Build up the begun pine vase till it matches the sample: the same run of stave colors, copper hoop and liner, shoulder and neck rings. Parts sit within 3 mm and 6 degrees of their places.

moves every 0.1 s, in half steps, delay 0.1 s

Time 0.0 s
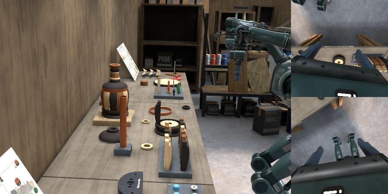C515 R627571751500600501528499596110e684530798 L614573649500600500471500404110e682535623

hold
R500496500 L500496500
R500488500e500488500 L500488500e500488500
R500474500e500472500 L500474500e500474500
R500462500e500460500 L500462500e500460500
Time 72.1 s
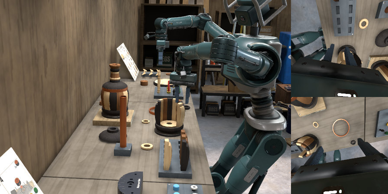C515 R525572728501600500507500600110e588516769 L545595610500600501405500532034e572528540

L491514379499474501500
L493520380499474501500
L494528390499478499500
L496538405499484499500
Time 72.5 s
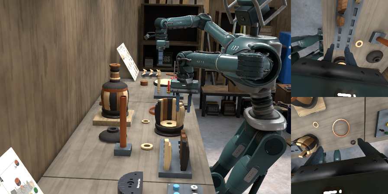C515 R525572728501600500507500600110e588516769 L544598582500600501401500511034e596541525

L494544434497492500500
L496542466
L498530490
L499516499
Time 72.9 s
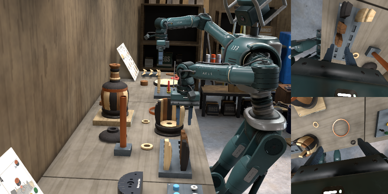C515 R525572728501600500507500600110e588516769 L543606571500600501400500506034e601545523

L500506500
L500502500
hold
hold
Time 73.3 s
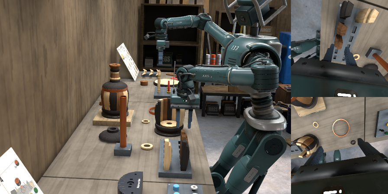C515 R525572728501600500507500600110e588516769 L543608570500600500400500506034e601546523

L500514500
L500526500
L501532499
L501528499500500500466
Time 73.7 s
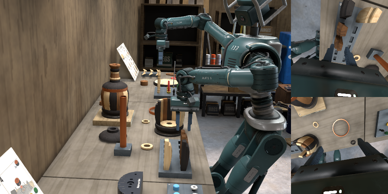C515 R525572728501600500507500600110e588516769 L543612570500600500400500506034e600546523

L500516500
hold
L500500500
hold
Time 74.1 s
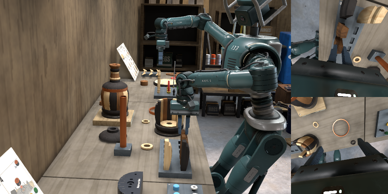C515 R525572728501600500507500600110e588516769 L543614570500600500400500506016e600546523

hold
L500498500
L500482500
L499462504
L499450518500502500500
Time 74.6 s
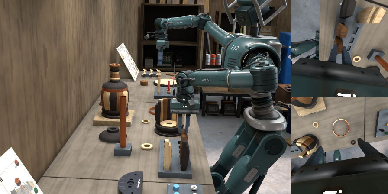C515 R524572728501600500507500600110e588516769 L543612570500600500400500506016e600546523

L498446540500510500500
L498446569500526500500e451462520
L497452593500540500500
L496460609500550500500
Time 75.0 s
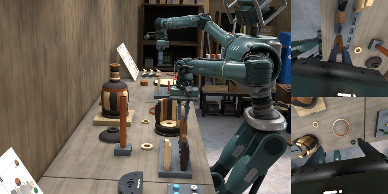C515 R525572728501600500507500600110e588516769 L542601581500600500402500519016e595542525

L497468616501556499500
L499474617501560499500e413454563
L497478616500560500500e414454576
L496482618501558501500e419462583
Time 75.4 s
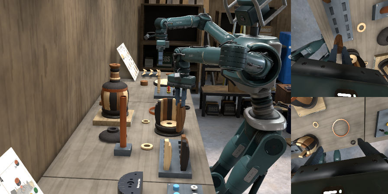C515 R525572728501600500507500600110e588516769 L542595605500600499418501557016e577532536

L496490620501558501500e422474591
L497500619503554500500e428484597
L497510610501546499500e437492595
L497524585501528501500
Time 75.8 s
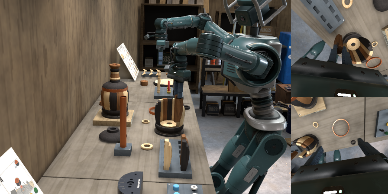C515 R525572728501600500507500600110e588516769 L542593630500600499447501585016e560526555

L497536555501514501500
L498540526
L499538507
L501526499
